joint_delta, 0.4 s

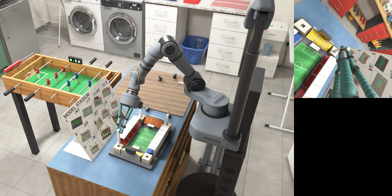R joints 22 -55 28 118 74 42 131, 485 327 150, 3 71 -70, 3 70 71, 15. Torso joints 756. Base. Camera -65 1269 1173, 31 -74 -60, -92 -39 1

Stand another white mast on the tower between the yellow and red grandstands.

R496507517489499503498495 B500500500
